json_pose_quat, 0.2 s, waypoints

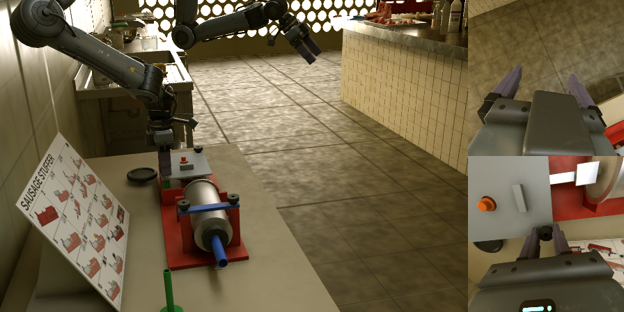R 150 -297 122, 0 0 -100, 56 -83 0, 28. L 467 275 347, 64 6 -77, -3 -99 -10, 94. Base. Camera 748 -1402 643, -31 88 -37, 95 32 -4
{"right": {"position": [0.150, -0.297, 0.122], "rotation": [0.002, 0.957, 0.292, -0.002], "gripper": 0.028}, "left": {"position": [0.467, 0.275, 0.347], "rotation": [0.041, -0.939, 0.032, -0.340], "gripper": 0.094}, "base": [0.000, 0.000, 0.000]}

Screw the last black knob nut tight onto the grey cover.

{"right": {"position": [0.149, -0.296, 0.122], "rotation": [0.002, 0.995, -0.100, -0.001], "gripper": 0.039}, "left": {"position": [0.466, 0.275, 0.347]}}
